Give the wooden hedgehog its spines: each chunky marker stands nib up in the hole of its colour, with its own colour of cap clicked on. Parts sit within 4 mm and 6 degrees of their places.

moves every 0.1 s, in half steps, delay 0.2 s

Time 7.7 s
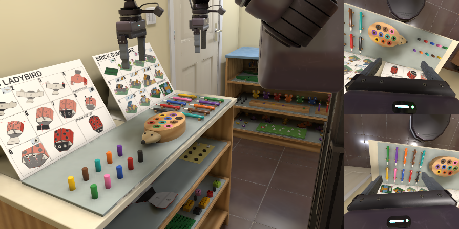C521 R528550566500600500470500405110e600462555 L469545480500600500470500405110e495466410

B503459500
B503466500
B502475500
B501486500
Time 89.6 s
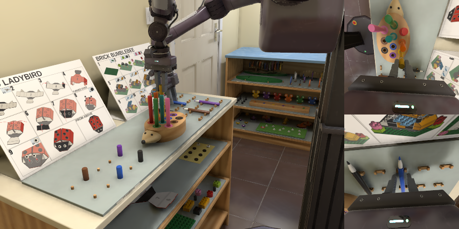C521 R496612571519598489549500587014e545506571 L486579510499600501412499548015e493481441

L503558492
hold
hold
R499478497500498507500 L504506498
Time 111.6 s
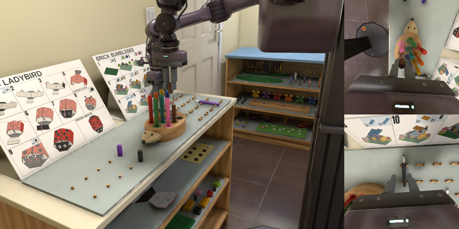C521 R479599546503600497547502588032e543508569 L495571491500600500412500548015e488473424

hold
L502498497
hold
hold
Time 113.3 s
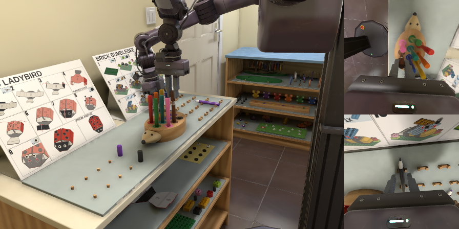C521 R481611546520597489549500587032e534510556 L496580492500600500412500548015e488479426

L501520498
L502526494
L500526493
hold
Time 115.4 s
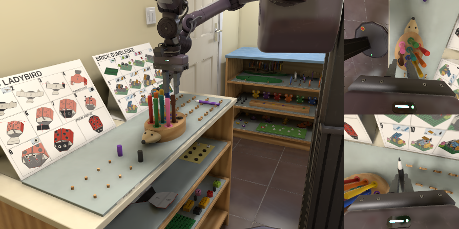C521 R486589540456590497517512598013e571498588 L493573485499600500412499548026e487474415

R522478474504486534500 L455528414e501510432
R523480472504486534500 L458540418
R523480472506486535500 L461552425
R523478472505486537500 L463558428
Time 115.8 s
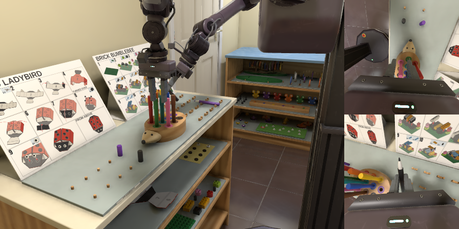C521 R490583534435575495503510599013e585499591 L483577466500600500412500548030e488475398

R523478472505484537500 L466564431
R522478474506486535500 L467566436
R518480476505488532500 L473560447e504536476
R513486480504490527500 L479546458e504536479
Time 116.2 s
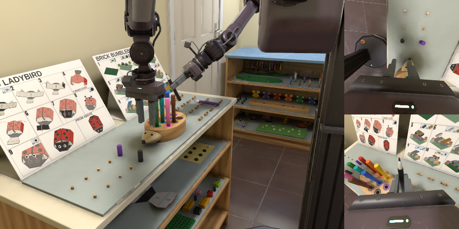C521 R496579528418557489490505599013e593503591 L474591450500600500412500548030e489482389

R507492490502494516500 L489524476
L497506493
hold
hold
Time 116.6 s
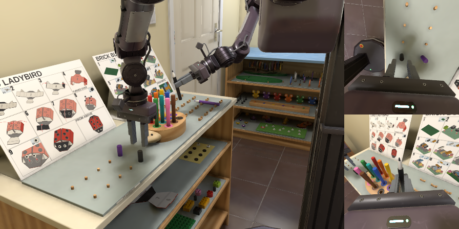C521 R498577525411544486484500599013e593506590 L470599443500600500412500548030e489487386

R502498497
hold
L503498499
hold
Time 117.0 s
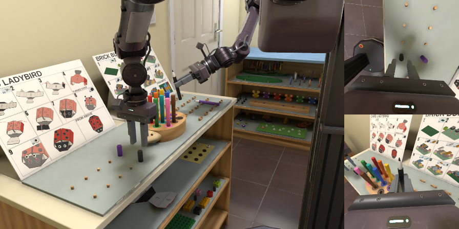C521 R498577525411544485484500599013e593506590 L470599443500600500412500548030e489487386

L502498501
hold
hold
hold
R505502467499496509500 L504518498e498524503
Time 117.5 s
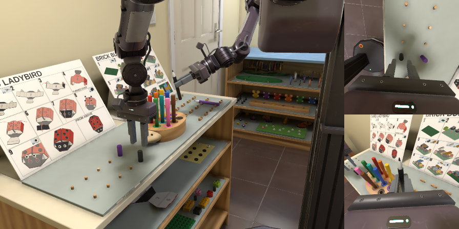C521 R498577525411544485484500599013e593506590 L470599444500600500412500548030e489487386

R507508431497490519500e444550483 L504536498e499540502
R508512407495488526500 L502542497
R508514403495486526500 L499536497
R508522424497490519500 L501530498
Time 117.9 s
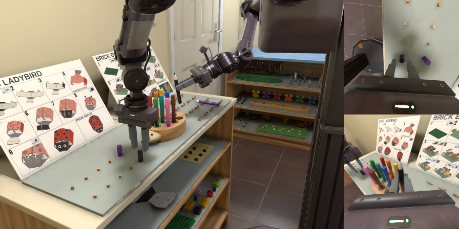C521 R499578512408532479478500597013e583516586 L471606444500600500412500548030e489492386

R506528454497494512500 L503522499500500500470
R505526477
R503522495 L503502499
R502520501
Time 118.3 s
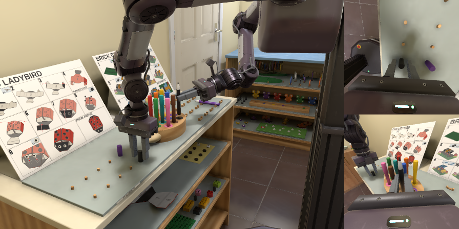C521 R500584500406522473472500596013e577527579 L471611443500600500412500548024e489495388

R502518501
R501510498
hold
hold
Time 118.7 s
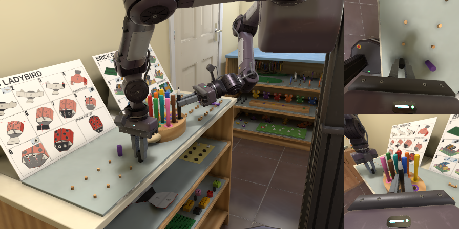C521 R500588501406522473472500596013e577529578 L471611443500600500412500548015e489495388

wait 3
R503500502
hold
hold
R502514501 L503488499
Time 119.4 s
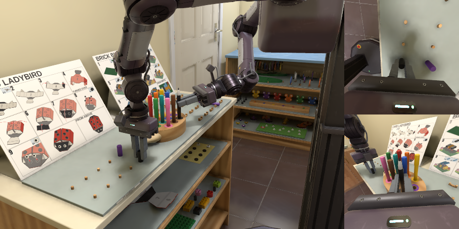C521 R500588501406522473472500596013e577529578 L471611443500600500412500548015e489495388

R502530501e487514487 L503474499
R503530499 L502464501
R501520498500500500513 L502458501
R503510499 L503454502
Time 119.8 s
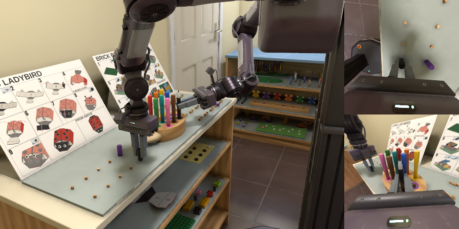C521 R500592501406522473472500596013e575531576 L471607443500600500412500548015e489493386

R503502499 L506452506
L510452511
L511454516
R504496500 L515460524e495476516
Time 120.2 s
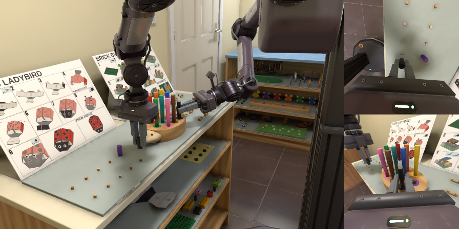C521 R500594501406522473472500596026e575532575 L471597444500600500412500548015e490488384

R512494503 L518466531e493482522
R531490508500502493500e531494515 L520470535e494490525
R546484513499506487500e547484523 L522472536e493492526
R551484524497510479500 L522470536
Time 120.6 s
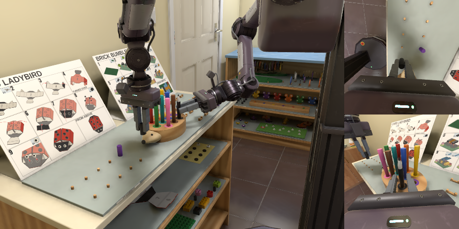C521 R502594501407523473473501596026e579531577 L474589450500600500412500548015e489485387

R548490533498514470506 L524474537
R534496543497514467500 L522474536
R524502551496514466500 L519474536
R519506555496516466500 L519474536
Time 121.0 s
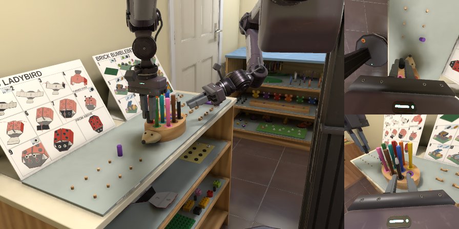C521 R512591508411540481482507598026e588523584 L479583459500600500412500548015e487483393

R519508555497516467500 L522476536
R519506555497514467500 L524476537e496486536
R517506554496514466500 L524476537e498476537
R517508554496514466500 L524478537e501470543
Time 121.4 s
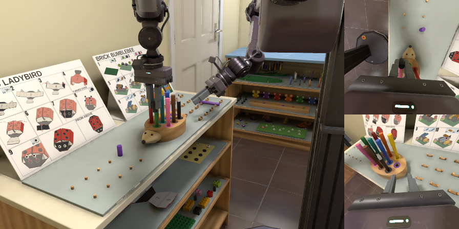C521 R516593520422562489496512599032e597509589 L483577467500600500412500548015e486480400

R520508554496514466500 L524482537e501480543
R520508554496516466500 L523484539e500492540
R520508554496514466500 L523486539e501492539
R519508555497514465500 L523490539e504488545
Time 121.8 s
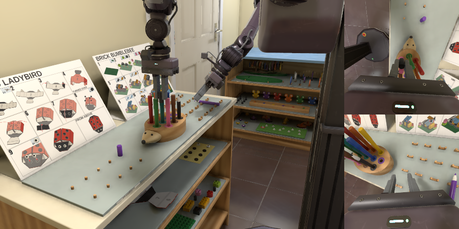C521 R519594533439579495511515598032e604499591 L488573476500600500412500548015e486476409

R521508556497516465500 L523492541e508478550
R520508554497516465500 L525494542
R520508554497514465500 L524494540
R519508552497514465500 L526498538
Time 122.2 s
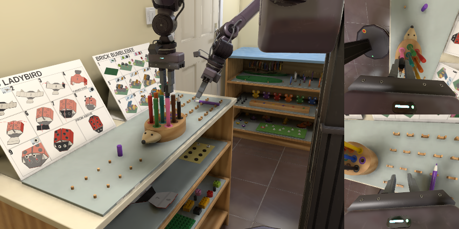C521 R523596546460592498526513596032e602496591 L493571486500600500412500548015e488472420

R519508552497514465500 L524500540
R519506552497514465500 L524500537
R519504552497514467500 L520500532
R519504544497512472500e456500498 L515502524
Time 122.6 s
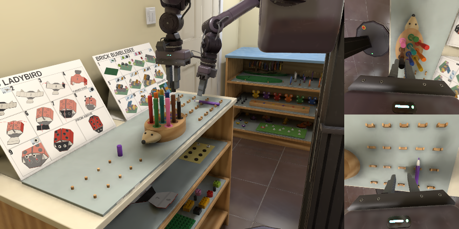C521 R527598559486599498540507592032e595497592 L498571495500600500412500548015e489473429

R514502533498510477500 L512500518
R508500517499506487500 L509498508
R503500502500502496500
hold
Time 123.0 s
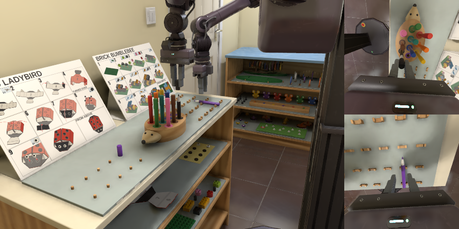C521 R530599568505600496548501588032e589496592 L501571501500600500412500548015e491474433

hold
hold
hold
L499500497
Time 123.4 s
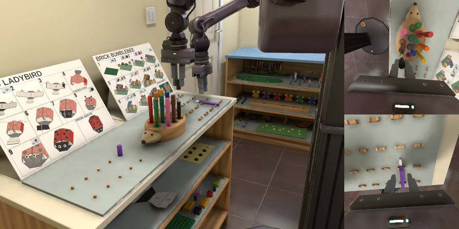C521 R530599569506600497549500587032e588497592 L502571501500600500412500548015e491474433

R500498496
L500500496
hold
hold
hold
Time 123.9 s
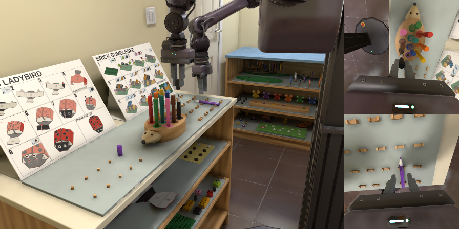C521 R530599568506600497549500587032e588497592 L501571501500600500412500548015e490475433

R508520495495500492500 L502510497
R513540491491500485500 L502524497
R511546490490500482500 L499530497
R508542491491500485500 L500532496e500512507
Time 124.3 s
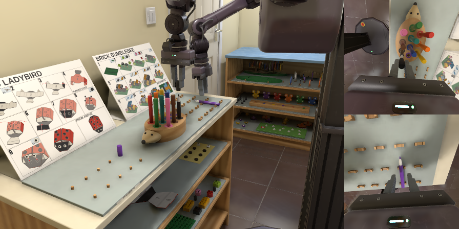C521 R531604568512599493549500587032e584499591 L501574501500600500412500548015e490476433

R510534492494500491500 L502530497
R509524494499500497468 L504526498
R508512495 L504524498
L502524497
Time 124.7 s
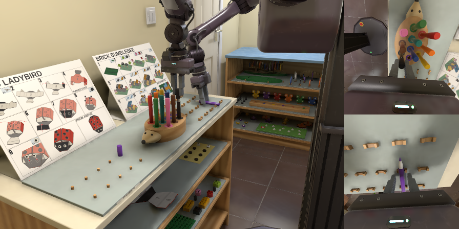C521 R533612566520597489549500587032e578503589 L501581501500600500412500548015e490479435

L499520497
L500526493
L500526493
hold
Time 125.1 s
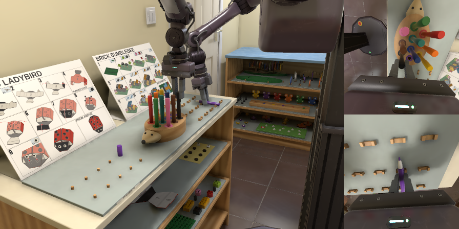C521 R534612566520597489549500587013e578503589 L501583501499600500412499548015e490481435

hold
hold
R497474498500498507500 L502510494
R495450497502494516500 L503500492500500500511
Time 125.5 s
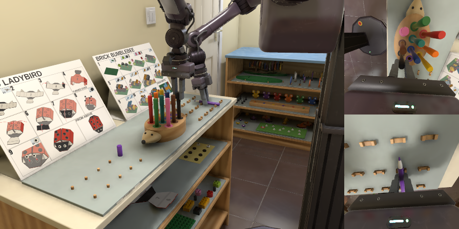C521 R534612566520597489549500587013e578503589 L501583501500600500412500548015e490481436

R492444490505490522500 L503500492
R487448480507486530500 L502500494
R479456470506486535500
R472466463506486535500 L502498497
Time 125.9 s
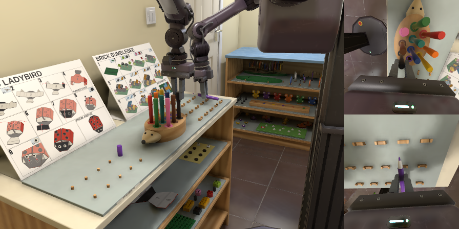C521 R531601564503600493541505591013e590498592 L501583501500600500412500548026e490481435

R468474458506486535500 L502494497
R466476457506486535500 L499484497
R467476459504486534500 L496460495
R467476459504486534500 L491442487500500500504
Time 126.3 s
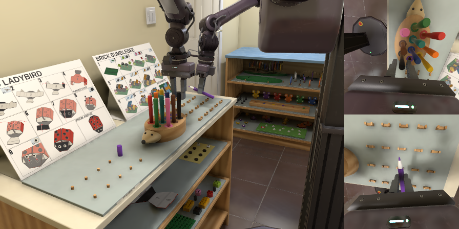C521 R524595556477597497529510595013e599496592 L501582500500600500412500548026e490480434

R469476456506484535500 L469454463e495466463
R467476455506484535500 L444478440
R466476457506486535500 L431494429
R465476458506486535500 L428504427
